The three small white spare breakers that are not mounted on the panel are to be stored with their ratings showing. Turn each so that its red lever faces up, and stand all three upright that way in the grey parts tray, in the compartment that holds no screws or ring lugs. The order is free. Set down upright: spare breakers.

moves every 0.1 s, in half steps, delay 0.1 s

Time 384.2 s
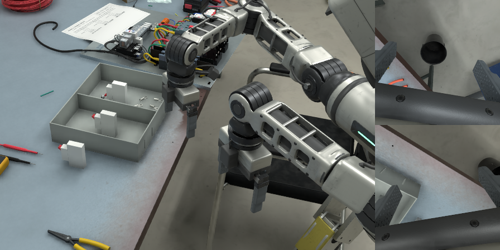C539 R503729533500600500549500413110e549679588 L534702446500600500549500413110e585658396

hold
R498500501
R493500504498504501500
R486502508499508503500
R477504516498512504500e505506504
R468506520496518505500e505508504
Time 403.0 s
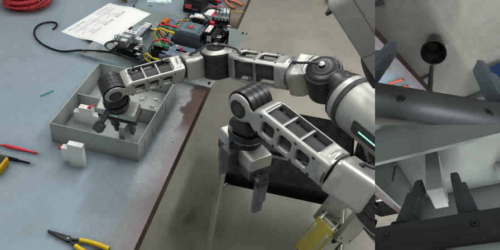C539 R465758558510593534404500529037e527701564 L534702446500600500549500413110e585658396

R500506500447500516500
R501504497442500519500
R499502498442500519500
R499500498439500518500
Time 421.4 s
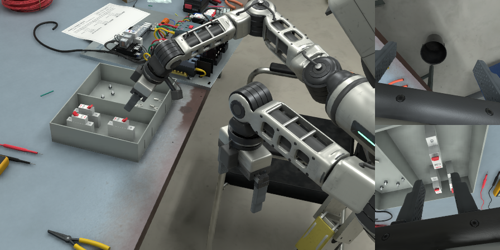C539 R469735562453587515470500404038e556683593 L534702446500600500549500413110e585658396

R518482495494500485540
R508534498499500494540
R503538501501500497536
hold
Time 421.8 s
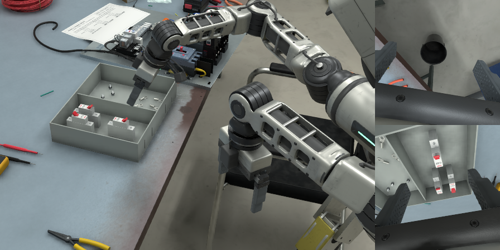C539 R473730561462592511471500404083e555683592 L534702446500600500549500413110e585658396

hold
hold
hold
hold
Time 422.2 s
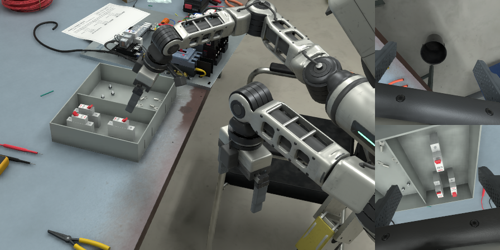C539 R473732561463592511471500404109e555683592 L534702446500600500549500413110e585658396

hold
hold
hold
hold
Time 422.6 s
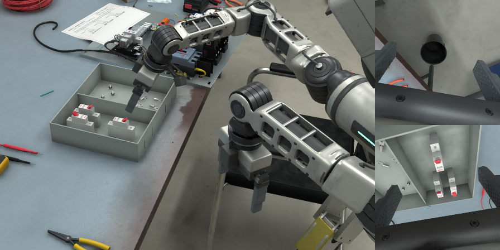C539 R473732561463592511471500404109e555683592 L534702446500600500549500413110e585658396

done
